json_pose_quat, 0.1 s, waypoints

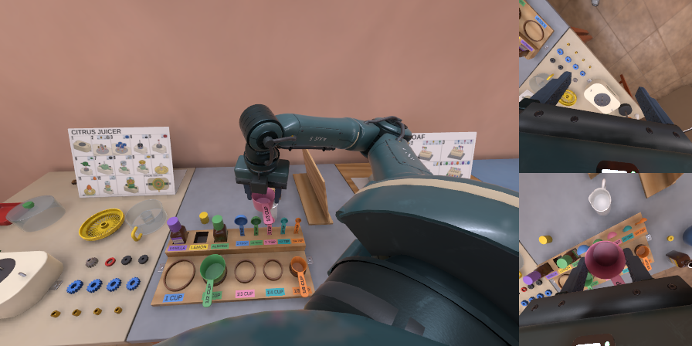R 334 -265 243, 13 -16 -98, -77 -64 0, 60. L 420 332 401, -1 0 -100, 0 100 0, 110. Base. Head -40 38. Camera 96 -55 565, 61 -50 -61, -64 -77 0
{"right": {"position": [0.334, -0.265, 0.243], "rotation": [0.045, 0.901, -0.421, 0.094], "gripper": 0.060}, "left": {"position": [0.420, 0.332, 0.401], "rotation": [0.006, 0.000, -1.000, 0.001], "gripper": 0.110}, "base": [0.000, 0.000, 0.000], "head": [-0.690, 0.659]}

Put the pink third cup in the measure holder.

{"right": {"position": [0.319, -0.217, 0.194], "rotation": [0.039, 0.907, -0.410, 0.091], "gripper": 0.050}, "left": {"position": [0.419, 0.332, 0.401], "rotation": [0.000, 0.000, -1.000, 0.000]}, "head": [-0.674, 0.659]}
